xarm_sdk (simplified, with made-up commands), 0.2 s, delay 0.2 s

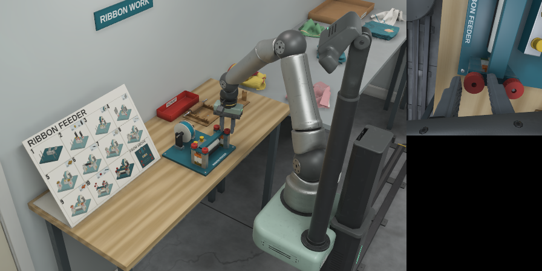R 475 -181 110, -1 1 -100, 96 28 0, 32. Base. Camera -327 1136 1174, 47 -67 -58, -81 -58 1
arm.set_servo_cartesian([475.4, -181.2, 109.6, -179.8, -0.4, 106.1])
arm.set_gripper_position(250)
base.move(0.0, 0.0, 0.0)

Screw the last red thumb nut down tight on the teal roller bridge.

arm.set_servo_cartesian([475.5, -181.9, 108.5, -180.3, -0.5, 158.4])
arm.set_gripper_position(227)
base.move(0.0, -0.1, 0.0)
